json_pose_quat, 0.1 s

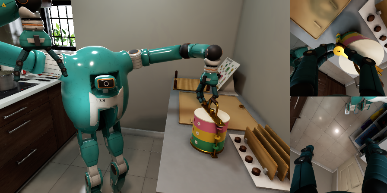R 288 -301 357, 0 0 -100, 0 100 0, 126, tips 0 -75 146, 12 74 147, -12 74 147. L 496 364 188, 0 -1 -100, 100 -3 0, 23, tips 0 22 146, 12 -17 146, -12 -19 146. Base. Camera 992 -353 519, -76 54 -36, 57 82 3
{"right": {"position": [0.288, -0.301, 0.357], "rotation": [0.001, 0.000, -1.000, 0.001], "gripper": 0.126, "thumb": [0.000, -0.075, 0.146], "index": [0.012, 0.074, 0.147], "middle": [-0.012, 0.074, 0.147]}, "left": {"position": [0.496, 0.364, 0.188], "rotation": [0.003, 0.718, 0.696, -0.001], "gripper": 0.023, "thumb": [0.000, 0.022, 0.146], "index": [0.012, -0.017, 0.146], "middle": [-0.012, -0.019, 0.146]}, "base": [0.000, 0.000, 0.000]}

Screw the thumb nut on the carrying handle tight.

{"right": {"position": [0.288, -0.301, 0.356]}, "left": {"position": [0.495, 0.364, 0.188], "rotation": [0.000, 0.548, 0.836, -0.003], "gripper": 0.029, "thumb": [0.000, 0.024, 0.146], "index": [0.012, -0.020, 0.146], "middle": [-0.012, -0.022, 0.146]}}
